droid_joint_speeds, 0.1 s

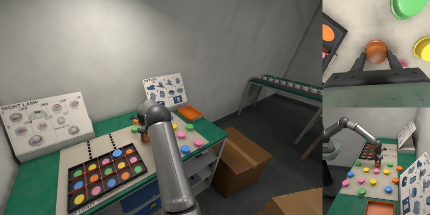R joints 17 52 4 70 -4 58 -56, 667 -158 45, 0 0 -100, 70 -71 0, 57. Torso joints 473. Base. Camera 9 103 708, 73 -45 -52, -52 -85 0

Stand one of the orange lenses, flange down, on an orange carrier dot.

[0.00, -0.10, 0.01, -0.03, 0.00, 0.13, 0.00, 0.53, 0.000, 0.000, 0.000, 0.00]
